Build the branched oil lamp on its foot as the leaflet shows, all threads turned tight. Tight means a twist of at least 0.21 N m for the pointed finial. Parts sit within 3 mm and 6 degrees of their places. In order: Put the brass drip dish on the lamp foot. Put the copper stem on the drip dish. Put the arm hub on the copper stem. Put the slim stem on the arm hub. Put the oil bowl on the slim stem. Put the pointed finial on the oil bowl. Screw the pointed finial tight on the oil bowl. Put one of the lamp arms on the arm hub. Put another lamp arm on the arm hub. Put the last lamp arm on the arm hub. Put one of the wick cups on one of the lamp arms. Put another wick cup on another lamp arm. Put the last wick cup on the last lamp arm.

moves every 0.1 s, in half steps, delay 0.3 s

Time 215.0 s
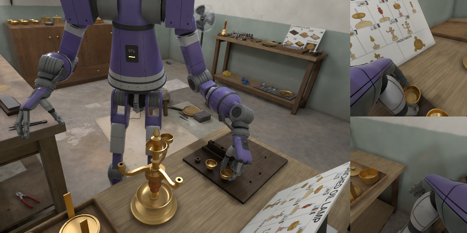C529 R396610412533591473437500423096t515488623i521606624m504606625r487607622e375585515 L555642404462592487467500594022t515479624i515428625m506457572r490460564e534591499

Lm500500497r500500497
hold
L500498500m500500497r500499497
L500486500
L500472500m500500497r500499498
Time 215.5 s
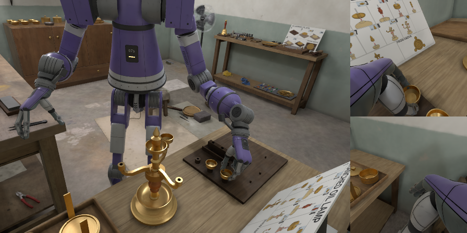C529 R396610412533591473437500423096t515488623i521606624m504606625r487607622e375585515 L555642404462592487467500594022t515479624i515428626m506457567r490459560e534591499

L500462500
L498456497501502502500
L490450485501508502500m500499499r499499499
L479446473500514500500
L466438460500520500500
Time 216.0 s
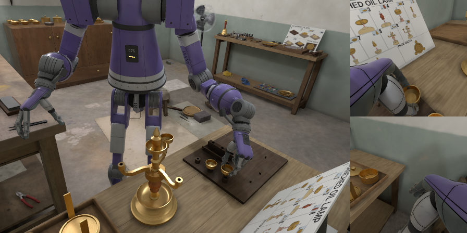C529 R396610412533591473437500423096t515488623i521606624m504606625r487607622e375585515 L555635404462592487467500594022t515479624i515428626m506457564r490458557e534590500

L459430450500524500500
L453424445500528500500e521486435
L451426446500528500500
L448430448500528500500
L444436449501526502500
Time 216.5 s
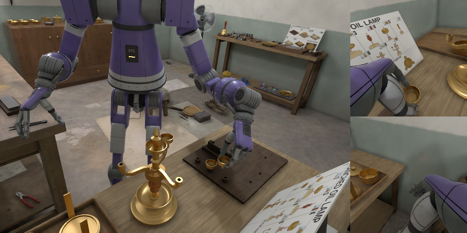C529 R396610412533591473437500423096t515488623i521606624m504606625r487607622e375585515 L547619394461592494483500599022t515479624i515428626m506456563r489457556e540588493

L439440449501526502500
L435444450498528501500
L428448450498528501500
L423456453500526500500
L417456452500526500500
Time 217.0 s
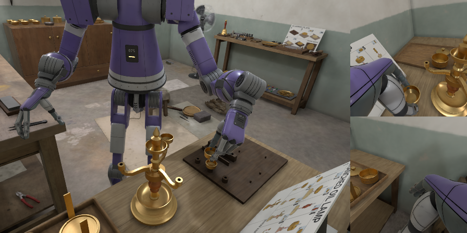C529 R396610412533591473437500423096t515488623i521606624m504606625r487607622e375585515 L531601380460592505509499600022t515479624i515428626m506456563r489457556e544583473

L417458452498526501500
L418460454498528501500
L415462453500528500500
L418466457500526500500
L421470462498526501500
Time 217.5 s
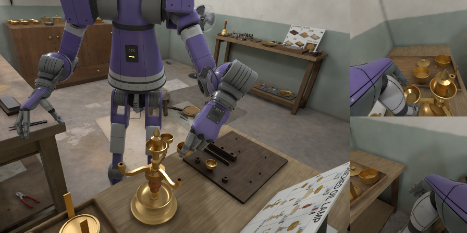C529 R396610412533591473437500423096t515488623i521606624m504606625r487607622e375585515 L509589367462592514535500594022t515479624i515428626m506456563r489457556e539575452

L428482469498526501500
L434496477500526500500
L443516490500526500500
L451532502498526501500
L462548511498524501500
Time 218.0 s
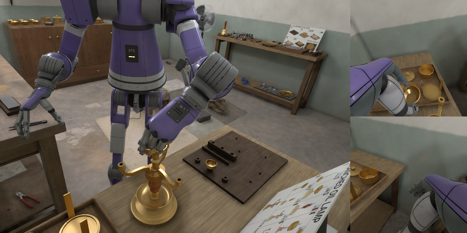C529 R396610412533591473437500423096t515488623i521606624m504606625r487607622e375585515 L488582357467591524558499581022t515479624i515428626m506456563r489457556e527563434

L471552517500522500500
L480546516500516500500
L489532512499510498500
L496516508
L499504503500502500500
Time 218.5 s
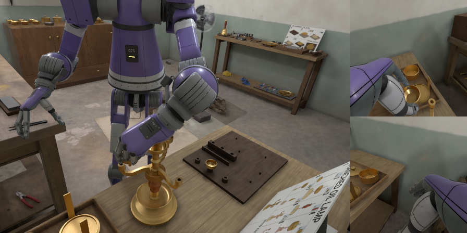C529 R396610412533591473437500423096t515488623i521606624m504606625r487607622e375585515 L477592360474591531575499566022t515479624i515428626m506456563r489457556e519560430

hold
hold
L493500507
L487502516502500499500
L479504526502500496500
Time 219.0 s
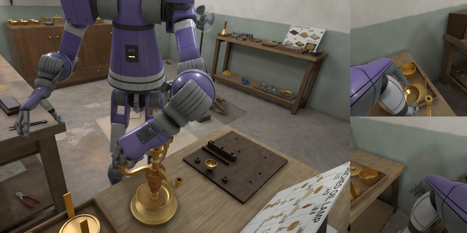C529 R396610412533591473437500423096t515488623i521606624m504606625r487607622e375585515 L476595361475592531577499563022t515479624i515428626m506456563r489457556e518561431

L472502531501500494500
L473504528e507520517
L480508523501500497500e509514513
L490510514
L496512505
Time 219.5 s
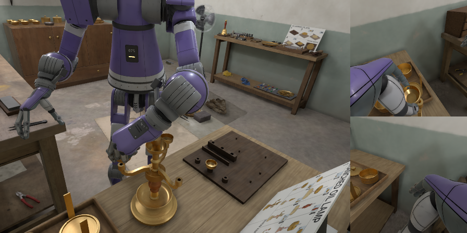C529 R396610412533591473437500423096t515488623i521606624m504606625r487607622e375585515 L471596367478592532577497563022t515479624i515428626m506456563r489457556e517566434

L498510501
L500508500e509498499
L502508499
L502506499
hold
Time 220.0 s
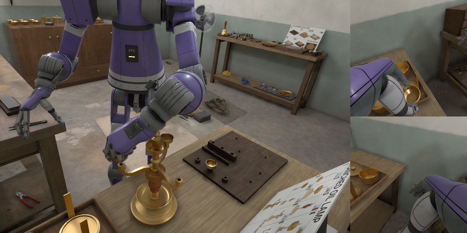C529 R396610412533591473437500423096t515488623i521606624m504606625r487607622e375585515 L469599369479592532577496563022t515479624i515428626m506456563r489457556e518568437

hold
L500500500
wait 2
L500504500
L501510502
L501514502
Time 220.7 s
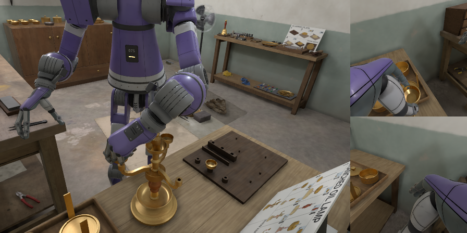C529 R396610412533591473437500423096t515488623i521606624m504606625r487607622e375585515 L469600369478592532577496563022t515479624i515428626m506456563r489457556e519568436

L500512500
L500506500
hold
hold
hold
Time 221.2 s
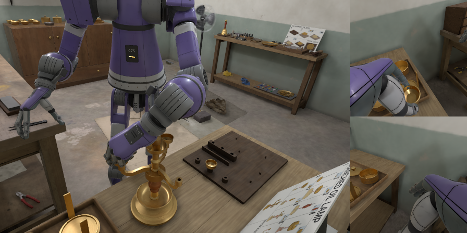C529 R396610412533591473437500423096t515488623i521606624m504606625r487607622e375585515 L469602369478592532577496563022t515479624i515428626m506456563r489457556e519569437

L500502500t500494499i501506499
Lt499500500i500501500
L500500500t500501500i500499500
Lt500502500i500498500
Lt500502500i500498500
Lt500503500i500498500
Lt500503500i500496500m500501504r500501504
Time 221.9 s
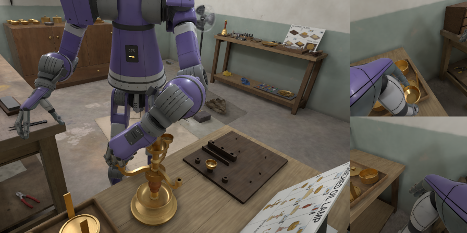C529 R396610412533591473437500423096t515488623i521606624m504606625r487607622e375585515 L469603369478592532577496563024t515480624i515427626m506456563r489457556e519569437

Lm500500506r501502506
Lm500500506r501503507
Lm500500506r500501505
Lm500500505r500500504
Lm500500504
